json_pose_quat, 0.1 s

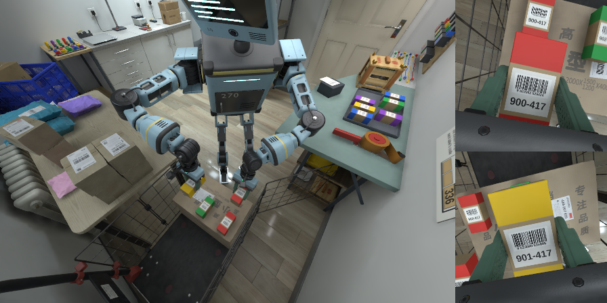R 528 -264 838, 11 -9 -99, -63 -77 0, 51. L 551 -47 731, 31 -26 -92, -65 -76 0, 51. Base. Camera 891 -127 1490, -63 5 -77, 9 100 -2
{"right": {"position": [0.528, -0.264, 0.838], "rotation": [0.023, 0.939, -0.336, 0.066], "gripper": 0.051}, "left": {"position": [0.551, -0.047, 0.731], "rotation": [0.071, 0.919, -0.337, 0.192], "gripper": 0.051}, "base": [0.000, 0.000, 0.000]}

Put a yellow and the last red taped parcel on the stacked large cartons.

{"right": {"gripper": 0.047}, "left": {"position": [0.551, -0.046, 0.678], "rotation": [0.071, 0.919, -0.337, 0.194], "gripper": 0.048}}
